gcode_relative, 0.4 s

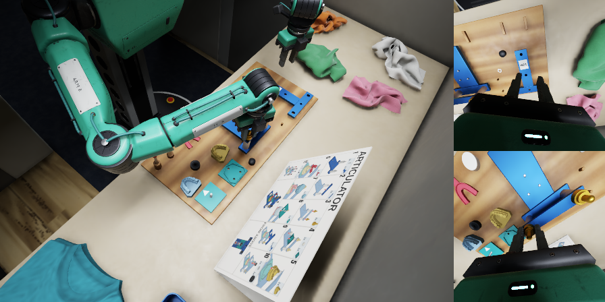R 605 -54 905, 0 0 -100, 45 89 0, 24. L 534 254 950, 0 1 -100, 35 94 1, 33. Base. Camera 805 -487 1612, -26 42 -87, 77 63 7

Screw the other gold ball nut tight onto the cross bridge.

T1 G91 G1 X-0.1 Y0.3 Z-0.3 A-0.2 B0.1 C-7.0 S0.0
